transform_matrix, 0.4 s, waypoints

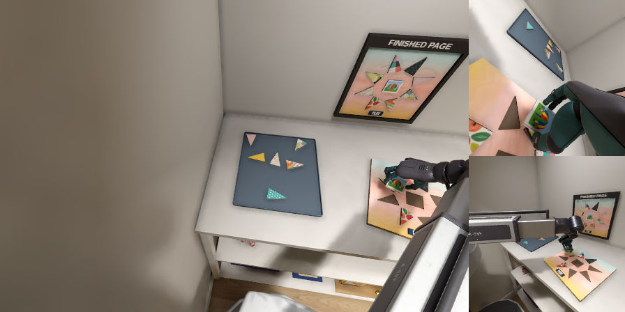R 673 -94 77, 26 -3 -97, 9 100 0, 52, tips 15 13 122, 24 80 123, 6 80 123, -8 30 67, -17 31 60. Base. Camera 20 206 770, 55 29 -78, 48 -88 0
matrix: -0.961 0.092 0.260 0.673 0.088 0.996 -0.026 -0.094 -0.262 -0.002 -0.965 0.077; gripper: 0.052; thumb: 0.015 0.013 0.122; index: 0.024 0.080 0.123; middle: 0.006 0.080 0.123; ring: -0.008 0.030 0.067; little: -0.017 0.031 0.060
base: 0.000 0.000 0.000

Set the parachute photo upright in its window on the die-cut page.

matrix: -0.993 -0.117 0.016 0.684 -0.118 0.993 -0.013 -0.175 -0.014 -0.014 -1.000 0.055; gripper: 0.037; thumb: 0.014 0.019 0.121; index: 0.024 0.078 0.123; middle: 0.006 0.076 0.122; ring: -0.008 0.030 0.066
